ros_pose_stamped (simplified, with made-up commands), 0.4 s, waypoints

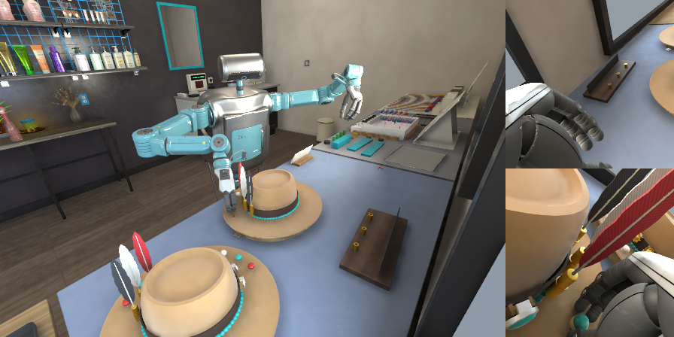R 534 -348 849, 0 0 -100, 87 -50 0, 19, tips 16 28 124, 24 62 126, 6 62 125. L 561 262 1062, -14 -40 -91, -94 34 -1, 25, tips 15 -27 124, 24 -66 126, 6 -67 125. Base. Camera 1140 -666 1320, -74 52 -44, 60 80 -6
right_pose: {position: {x: 0.5343, y: -0.3475, z: 0.8490}, orientation: {x: -0.865, y: -0.502, z: 0.001, w: 0.001}}
right_gripper: {position: 0.0189}
right_thumb: {thumb_x: 0.0161, thumb_y: 0.0283, thumb_z: 0.1243}
right_index: {index_x: 0.0243, index_y: 0.0623, index_z: 0.1256}
right_middle: {middle_x: 0.0065, middle_y: 0.0621, middle_z: 0.1252}
left_pose: {position: {x: 0.5613, y: 0.2620, z: 1.0624}, orientation: {x: 0.558, y: -0.801, z: 0.127, w: 0.176}}
left_gripper: {position: 0.0250}
left_thumb: {thumb_x: 0.0148, thumb_y: -0.0266, thumb_z: 0.1244}
left_index: {index_x: 0.0243, index_y: -0.0663, index_z: 0.1255}
left_middle: {middle_x: 0.0062, middle_y: -0.0668, middle_z: 0.1252}
base: {forward: 0.0000, left: 0.0000, turn_left: 0.000}

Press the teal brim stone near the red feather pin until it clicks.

right_pose: {position: {x: 0.5356, y: -0.3475, z: 0.8615}, orientation: {x: -0.865, y: -0.502, z: 0.000, w: 0.001}}
right_gripper: {position: 0.0186}
right_thumb: {thumb_x: 0.0152, thumb_y: 0.0302, thumb_z: 0.1243}
right_index: {index_x: 0.0244, index_y: 0.0638, index_z: 0.1257}
right_middle: {middle_x: 0.0065, middle_y: 0.0633, middle_z: 0.1252}
left_gripper: {position: 0.0251}
left_thumb: {thumb_x: 0.0148, thumb_y: -0.0264, thumb_z: 0.1245}
left_index: {index_x: 0.0250, index_y: -0.0660, index_z: 0.1258}
left_middle: {middle_x: 0.0062, middle_y: -0.0669, middle_z: 0.1251}
base: {forward: 0.0001, left: -0.0001, turn_left: 0.000}
